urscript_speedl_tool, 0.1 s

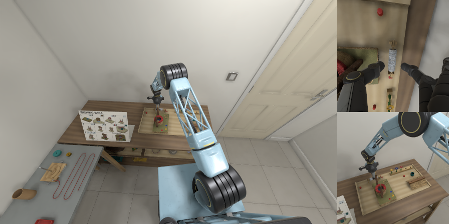R -108 900 839, 1 99 11, 6 -11 99, 43, tips 0 -34 176, 30 125 157, 0 32 178, -30 125 157. Camera 996, 0 76 64, 100 0 0

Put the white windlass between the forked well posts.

speedl(in_tool([0.005, -0.011, 0.107, 0.00, 0.00, 0.00]), a=5)
rq_move(198)
set_thumb([0.000, 0.000, 0.000])
set_index([0.000, 0.000, 0.000])
set_middle([0.000, 0.000, 0.000])
set_ring([0.000, 0.000, 0.000])
